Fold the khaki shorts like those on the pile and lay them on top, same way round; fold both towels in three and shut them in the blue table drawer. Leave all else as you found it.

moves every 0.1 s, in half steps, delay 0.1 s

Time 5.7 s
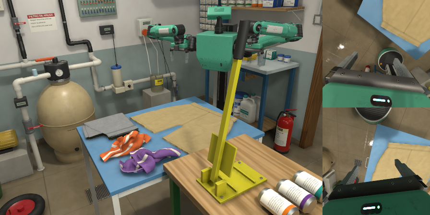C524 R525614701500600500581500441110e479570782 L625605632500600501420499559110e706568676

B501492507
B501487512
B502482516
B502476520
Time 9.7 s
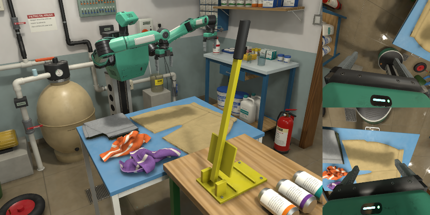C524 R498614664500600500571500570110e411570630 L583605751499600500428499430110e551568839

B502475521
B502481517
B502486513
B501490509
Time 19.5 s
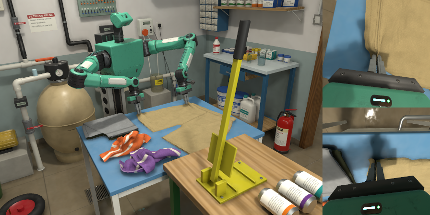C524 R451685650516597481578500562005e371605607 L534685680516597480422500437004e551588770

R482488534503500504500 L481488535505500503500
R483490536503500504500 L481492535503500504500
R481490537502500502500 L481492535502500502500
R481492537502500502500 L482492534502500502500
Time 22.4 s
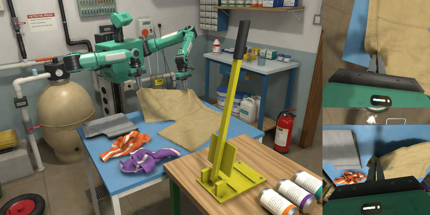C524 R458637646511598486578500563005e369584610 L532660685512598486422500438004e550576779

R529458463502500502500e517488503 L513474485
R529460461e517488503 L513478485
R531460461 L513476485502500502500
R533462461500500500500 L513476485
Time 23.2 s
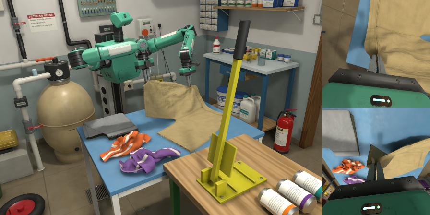C524 R473621627509599489578500563005e378578611 L539650677509599489422500438004e548574773

R518486478 L509488492
R508492490
hold
R498496502
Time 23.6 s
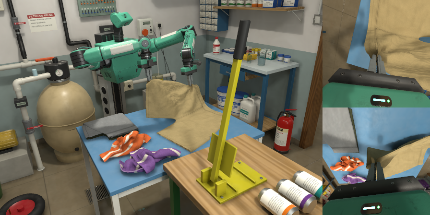C524 R475619624509599489578499563005e379578611 L540649675509599489422500438004e547574772

hold
hold
hold
hold
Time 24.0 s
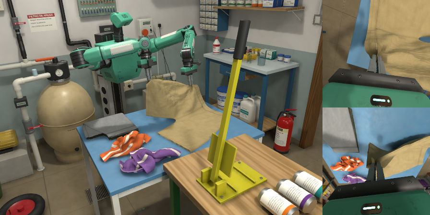C524 R475619624509599489578499563005e379578611 L540649676509599489422500438004e547574772

hold
hold
hold
hold
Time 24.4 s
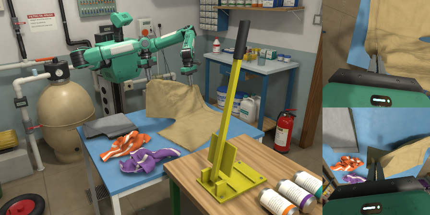C524 R475619624509599489578499563005e379578611 L540649676509599489422500438004e547574772

hold
hold
hold
hold
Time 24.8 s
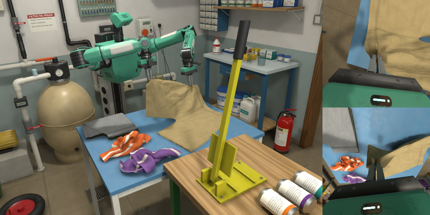C524 R475619624509599489578499563005e379578611 L540649676509599489422500438004e548574772

hold
hold
hold
hold
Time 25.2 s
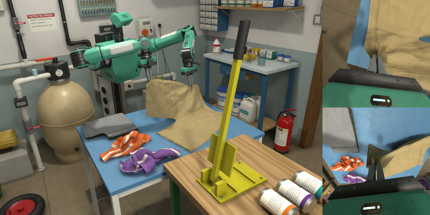C524 R475619624509599489578499563005e379578611 L540649676509599489422500438004e548574772

hold
hold
hold
hold
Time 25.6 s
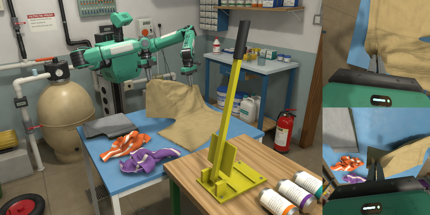C524 R475619624509599489578499563005e379578611 L540649676509599489422500438004e548574772

hold
hold
hold
hold
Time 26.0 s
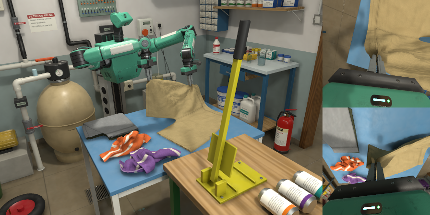C524 R475619624509599489578499563005e379578611 L540649676509599489422500438004e548574772

hold
hold
hold
hold
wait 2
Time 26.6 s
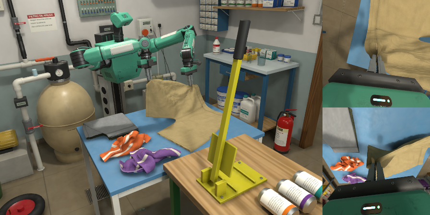C524 R475619624509599489578499563005e379578611 L540649676509599489422500438004e547574772

hold
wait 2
B505499500
B514498500
B525496500
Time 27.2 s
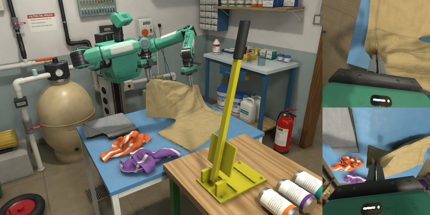C524 R476618624510599489578499563005e381578609 L541648675509599489422500438004e549574770

R505504495500500502500 B535494500
B543493500
B548492500
R497496505 B550492500
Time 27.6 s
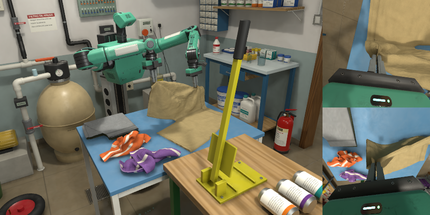C524 R487619610509599489578500563005e392578596 L551649662509599489422500438004e560574756

B550492501
B548492501
B543492500
B535494500
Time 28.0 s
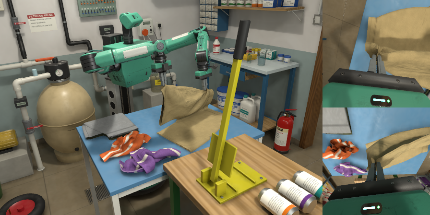C524 R499619596509599489578500563005e402578583 L563649648509599489422500437004e570574745

B526496500
B515498500
hold
hold
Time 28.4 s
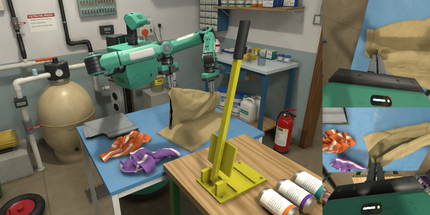C524 R506619586509599489578500563005e410578574 L571649638509599489422500437004e578574735

hold
hold
hold
hold
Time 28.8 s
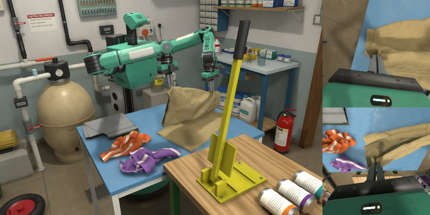C524 R505619587509599489578500563005e410578574 L570649639509599489422500437004e578574735

hold
L497494505
hold
R498496502
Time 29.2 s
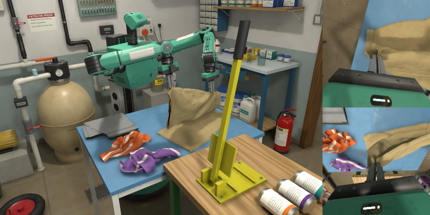C524 R506619587509599489578500563005e410578574 L570649638509599489422500437004e578574735

hold
hold
hold
hold
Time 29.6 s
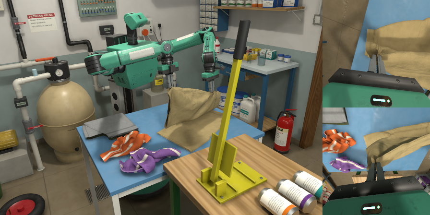C524 R506619587509599489578500563005e410578574 L571649638509599489422500437004e578574735

hold
hold
hold
hold
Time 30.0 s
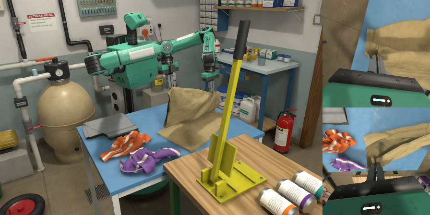C524 R506619587509599489578500563005e410578574 L570649638509599489422500437004e578574735

hold
hold
hold
hold
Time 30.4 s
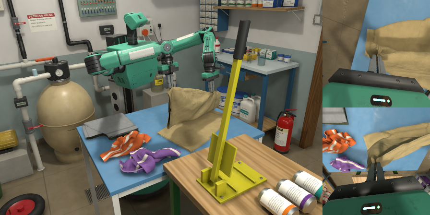C524 R506619587509599489578500563005e410578574 L570649638509599489422500437004e578574735

hold
hold
hold
hold
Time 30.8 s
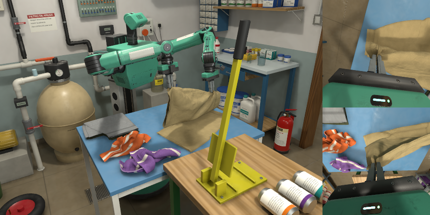C524 R506619587509599489578500563005e410578574 L570649638509599489422500437004e578574735

hold
hold
hold
hold
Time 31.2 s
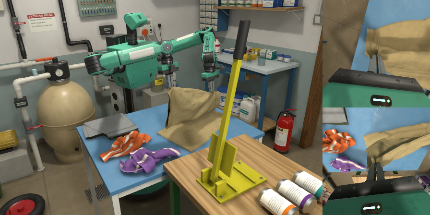C524 R506619587509599489578500563005e410578574 L570649638509599489422500437004e578574735

hold
hold
hold
hold
hold
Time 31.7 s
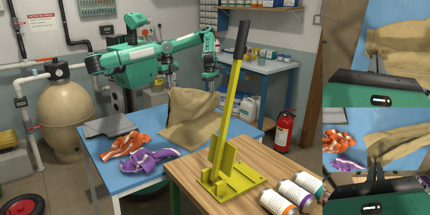C524 R506619587509599489578500563005e410578574 L570649638509599489422500437004e578574735

hold
hold
hold
hold
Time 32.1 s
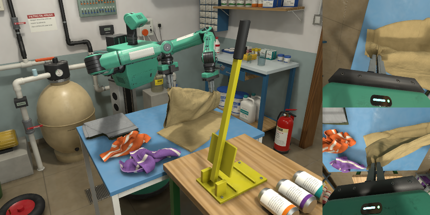C524 R506619587509599489578500563005e410578574 L570649638509599489422500437004e578574735

hold
hold
hold
hold
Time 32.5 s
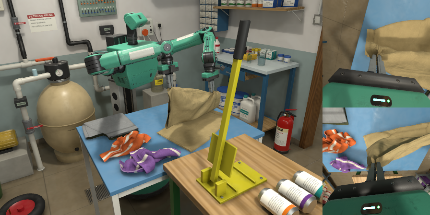C524 R506619587509599489578500563005e410578574 L570649638509599489422500437004e578574735

hold
R507506493 L502504500
R517514482 L505510495
R527524470502500502500 L508518490502500502500
R533530463 L510520490
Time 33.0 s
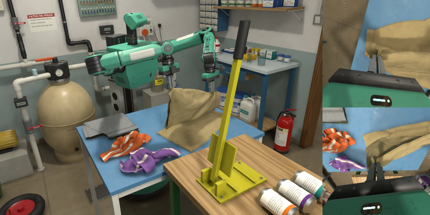C524 R507620585509599489578500563005e411579574 L571650638509599489422500437004e578575735

R535536460502500502500 L510522488502500502500
R533538463503500504500 L510522490503500504500
R533538463 L510522490503500504500
R531540463502502502500 L510524490502500502500
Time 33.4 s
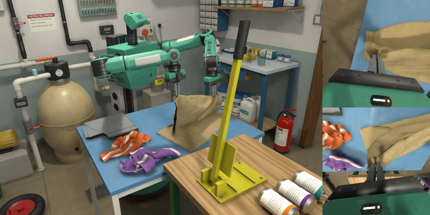C524 R516629575506600492578500563005e420584573 L574656634506599492422500437004e578580730

R530542465 L508522488502500502500
R528544466502500502500 L510522490502500502500
R528544468 L510522490502500502500
R529546470502500502500e540520506 L510522490502500502500e492518473
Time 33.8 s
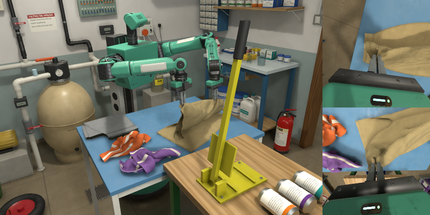C524 R522638568505600494578500562005e425588574 L576660632505600494422500437004e577583727

R525550470502500502500 L508522488502500502500e492518473
R523550471502500502500 L508522490502500502500e495524475
R521554475502500502500 L506522491502500502500e495526475
R522554477502500502500 L509524492502500502500e493522477
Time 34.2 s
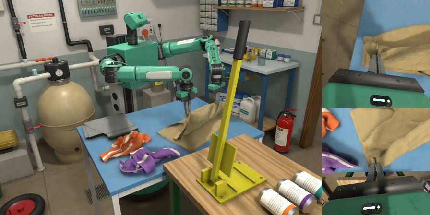C524 R528650560503600497578500562005e434594575 L578666629503600496422500437004e576587721

R518556478 L509526494502500502500
R516556480500500502500 L505526495502500502500
R515558483500500502500 L503526495502500502500
R515558485502500502500 L505526495502500502500
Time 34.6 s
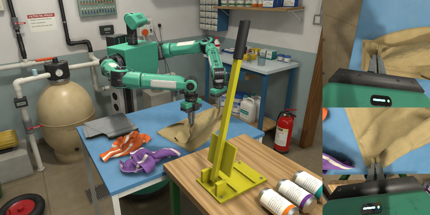C524 R532661556501600498578500562005e439599576 L580672627502600498422500437004e575591719

R513560485 L505528497
R512560489 L504528497502500502500
R507546493500500502500 L502522498
R504530497 L500514500
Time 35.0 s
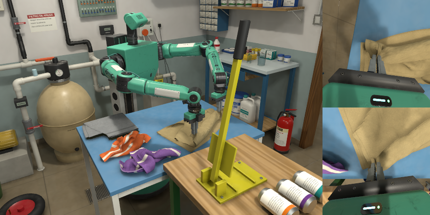C524 R536676552500600500578500563005e447608579 L581679625500600500422500437004e574596715

R500514500
L499500504
L498498502
hold
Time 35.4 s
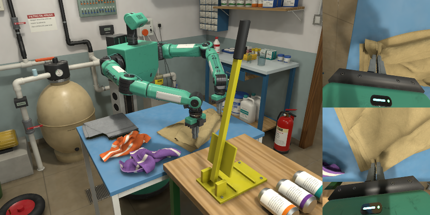C524 R536679552500600500578500563005e447609580 L581680625500600500422500437004e574597715

hold
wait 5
R499498504 L499498504
R497498507 L495498507 B502500500
R492498510 L492498512 B505499500
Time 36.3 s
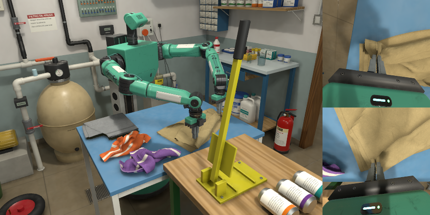C524 R536679552500600500578500563005e447609579 L581680625500600500422500437004e575597715

R489498515 L491498514 B508499500
R485498517 L487500517e504496507 B510498500
R484498520 L484498520e504492507 B512498500
R482496524 L482496524e504490511 B514497500
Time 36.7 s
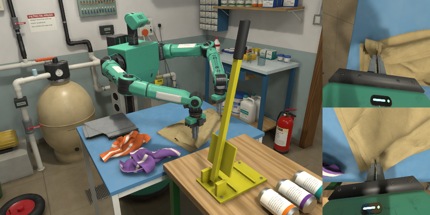C524 R536680552500600500578500562005e446608576 L581680626500600500422500437004e577596715

R480496524 L480498524500500502500 B514498500
R482498524 L480500524 B514498500
R482498524 L480498524 B514498500
R482496524 L484496524 B513497500
